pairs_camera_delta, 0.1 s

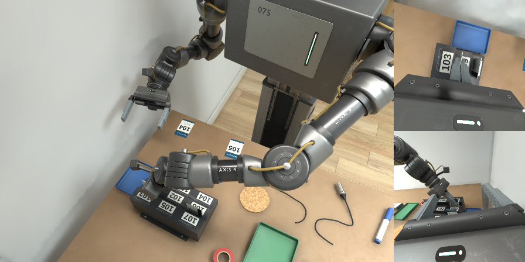R -173 -32 944, -26 82 -52, -97 -21 15, 110. L -153 175 957, -42 34 84, 47 -71 52, 0. Base. Camera 964, -3 -60 -80

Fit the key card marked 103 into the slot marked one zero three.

R: position x=+0 y=+0 z=+0 | L: position x=+0 y=-4 z=-5 rotation rx=-0.1 ry=-0.1 rz=+0.0 | base forward=+0 left=+0 turn_left=+0.0
